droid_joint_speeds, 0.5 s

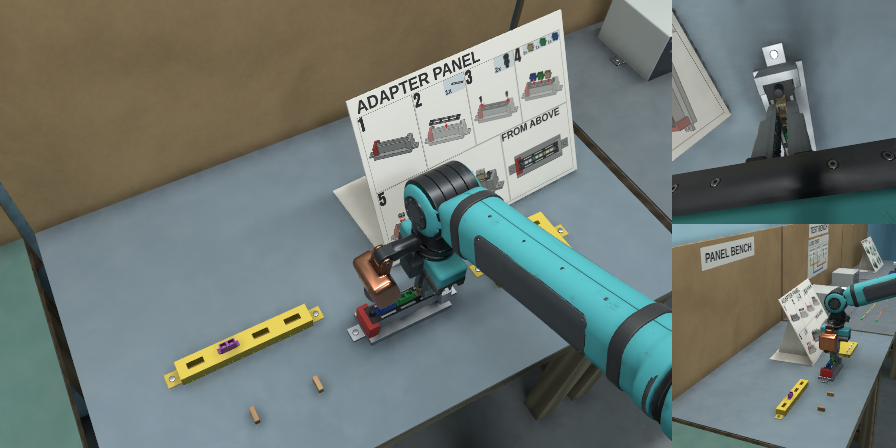R joints -9 -6 117 0 69 -88, 562 83 57, 0 0 -100, -99 -12 0, 8. Camera 124 390 965, 54 -20 -82, -34 -94 0

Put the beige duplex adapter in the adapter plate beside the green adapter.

[0.00, 0.00, 0.00, 0.00, 0.01, 0.00, 0.79]
